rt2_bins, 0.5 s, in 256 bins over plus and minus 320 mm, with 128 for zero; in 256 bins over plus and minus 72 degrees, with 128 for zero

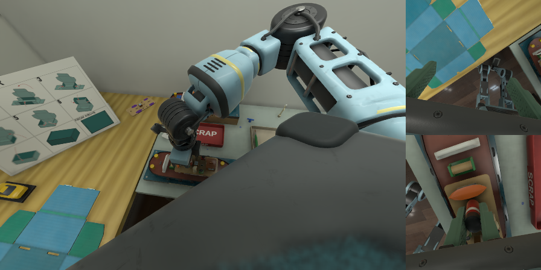R 363 -102 89, -1 0 -100, 72 -69 0, 20. L 398 297 402, 0 0 -100, 0 -100 0, 110. Base. Head -32 54. Camera 168 -39 515, 49 -31 -81, -54 -84 0

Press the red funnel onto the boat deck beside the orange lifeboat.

0 128 128 135 128 128 128 220 128 128 128 128 128 128 0 128 128 128 128 128
